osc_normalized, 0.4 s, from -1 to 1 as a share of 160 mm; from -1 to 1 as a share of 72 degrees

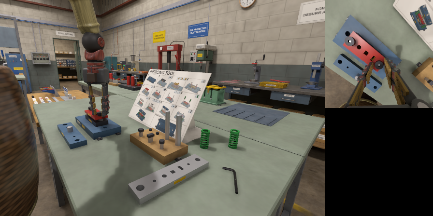R 479 82 975, 0 0 -100, 47 -89 0, 36. Base. Camera 58 -518 1178, 81 53 -26, 55 -83 2

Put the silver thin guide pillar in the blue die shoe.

[0.006, -0.002, 0.045, 0.002, -0.001, 0.000, 0.45, 0.000, 0.000, 0.000]
